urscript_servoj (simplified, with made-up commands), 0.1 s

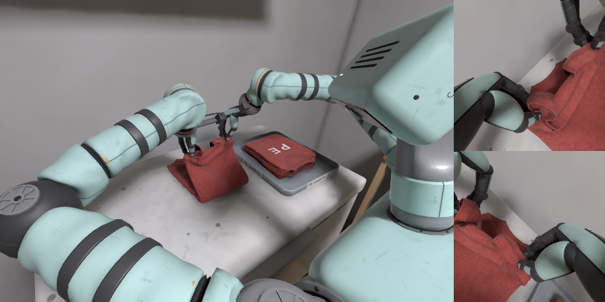R joints 115 59 -72 105 103 -87 97, 579 -53 126, -5 16 -99, 99 13 -3, 0, tips 15 37 102, 17 50 106, 5 48 105. L joints 103 59 -60 107 101 -94 96, 580 72 111, -6 -16 -99, -99 14 3, 0, tips 14 -35 103, 18 -47 104, 3 -48 103. Torso joints 118. Base. Camera 99 325 447, 67 -53 -51, -60 -80 5
right: servoj([2.0101, 1.0254, -1.2642, 1.8371, 1.8004, -1.5123, 1.6983])
right: rq_move(255)
right: set_thumb([0.015, 0.037, 0.102])
right: set_index([0.017, 0.050, 0.106])
right: set_middle([0.005, 0.048, 0.105])
left: servoj([1.8045, 1.0230, -1.0454, 1.8648, 1.7649, -1.6445, 1.6800])
left: rq_move(255)
left: set_thumb([0.014, -0.035, 0.103])
left: set_index([0.018, -0.047, 0.104])
left: set_middle([0.003, -0.048, 0.103])
set_torso([0.118])
set_base([0.000, 0.000, 0.0000])

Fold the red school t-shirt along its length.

right: servoj([2.0088, 1.0224, -1.2646, 1.8296, 1.8046, -1.5126, 1.6931])
right: set_thumb([0.018, 0.067, 0.084])
right: set_index([0.016, 0.024, 0.093])
right: set_middle([0.004, 0.036, 0.099])
left: servoj([1.8046, 1.0214, -1.0454, 1.8592, 1.7699, -1.6451, 1.6762])
left: set_thumb([0.015, -0.051, 0.096])
left: set_index([0.017, -0.035, 0.099])
left: set_middle([0.003, -0.045, 0.103])
